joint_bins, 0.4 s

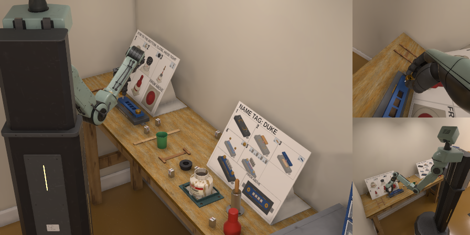R joints 32 25 94 32 -98 -51, 623 -198 83, 0 0 -100, 87 50 -1, 15, tips 19 38 148, 31 71 150, 8 73 149, -14 51 67. Torso joints 595. Base. Camera -1758 -462 1366, 86 0 -52, 0 -100 0

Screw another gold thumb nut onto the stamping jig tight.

128 126 124 128 133 125 1 128 128 128 128 128 128 128 128 128 128 128 128 128 128 128 128
